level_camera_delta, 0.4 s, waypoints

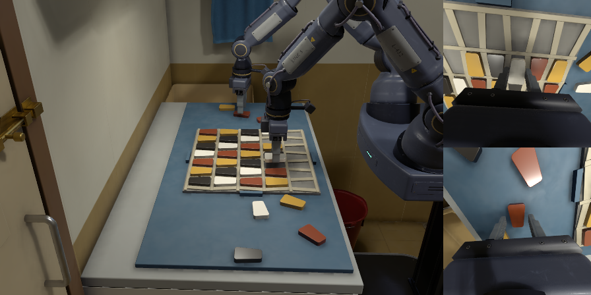R 66 603 1417, 0 100 0, -24 0 -97, 48. L 146 592 1040, 0 100 0, -5 0 -100, 35. Base. Camera 650, -1 48 88, 100 2 0

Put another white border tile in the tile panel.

R500516500501502500500 L499521500500500500491 B500500500
